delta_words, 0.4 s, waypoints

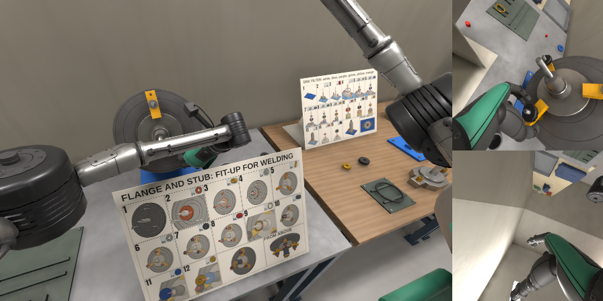R -70 -128 455, -57 -81 13, -79 49 -36, 96, tips 15 -12 123, 24 105 124, 6 106 125, -10 40 67, -21 39 60. L -106 385 456, -30 42 86, 57 -64 51, 52, tips 16 -13 124, 24 -80 125, 6 -81 125, -10 -40 66, -21 -39 60. Base. Head -18 40. Camera 564, 1 66 75, 100 -1 0

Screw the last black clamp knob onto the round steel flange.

R right 100 down 90 away 150 tipnear 76 ccw 12 tipleft 29t500500500i500500500m499500500r500499501l500500500 L down 1 open 1t501501500i500500500m500500500r500500499l499500499 B500500500 E504500
